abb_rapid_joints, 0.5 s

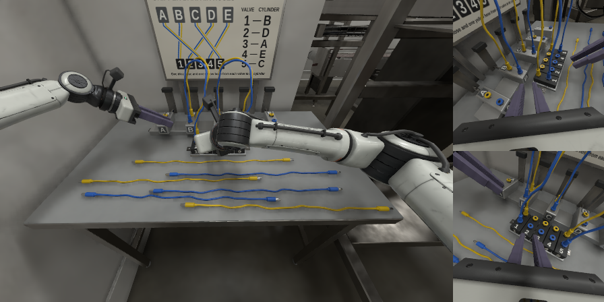R joints 80 16 -82 104 39 -77 64, 562 54 98, 67 27 -69, 40 -92 3, 21. L joints 94 51 -96 71 128 -51 -51, 657 227 127, 42 -62 -66, -84 -55 -2, 21. Torso joints 308. Base. Head 0 43. Camera 153 0 442, 73 0 -68, 0 -100 0
T_ROB_R: MoveAbsJ [79.9,16.5,-82.1,103.9,39.4,-77.2,64.2], vmax, fine, tool0;
T_ROB_R: g_MoveTo 21.5;
T_ROB_L: MoveAbsJ [94.4,51.4,-96.4,71.3,128.4,-50.9,-50.7], vmax, fine, tool0;
T_ROB_L: g_MoveTo 21.3;
Set_torso [307.7];
Set_base [0.0,0.0,0.0];
Set_head [0.0,42.9];

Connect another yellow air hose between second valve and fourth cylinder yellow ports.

T_ROB_R: MoveAbsJ [85.3,26.3,-76.3,95.7,75.2,-80.6,24.5], vmax, fine, tool0;
T_ROB_L: MoveAbsJ [104.5,44.4,-104.3,66.4,119.9,-71.9,-49.3], vmax, fine, tool0;
Set_base [0.1,0.0,0.0];
